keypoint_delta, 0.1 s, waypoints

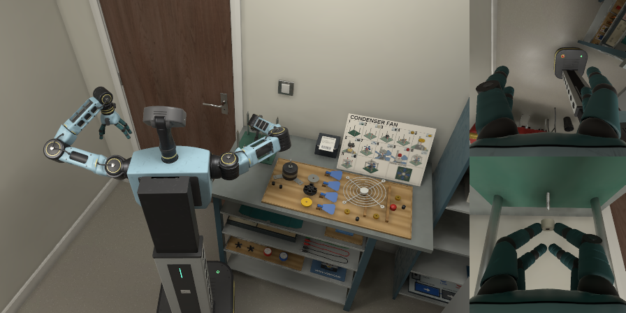R 112 1367 1691, 21 71 67, -96 0 29, 15, tips 19 -15 131, 19 16 131, -19 9 129, -19 -9 129. L -616 1143 1392, 0 100 0, 100 0 -2, 112, tips 19 66 131, 19 -66 131, -19 -66 131, -19 66 131. Base. Camera 1457, -2 69 73, 100 4 0

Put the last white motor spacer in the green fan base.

R500510498486500504514500496t500504499i500492497m500500500r500500500 L500500500501500501501500501r500500500 B500500500
